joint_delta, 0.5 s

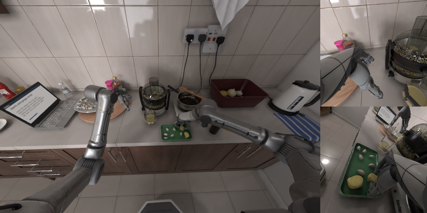R joints 34 54 -47 119 68 -58 -11, 551 -170 8, 0 0 -100, 35 94 0, 15, tips 16 28 122, 18 72 124, 7 47 80, -11 43 71. L joints 30 12 -3 111 24 -91 42, 685 175 133, 8 -50 -86, -99 -15 -1, 101, tips 9 7 134, 25 -110 136, 6 -110 136, -11 -110 132. Torso joints 796. Base. Head -3 43. Camera 138 -5 600, 73 -4 -68, -5 -100 0

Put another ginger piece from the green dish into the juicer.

R499500501499502502498485t500506498i501494498m500500496r500500497 L500500500500500500500499t500501500i500500500m500499500r500500500 B500500500
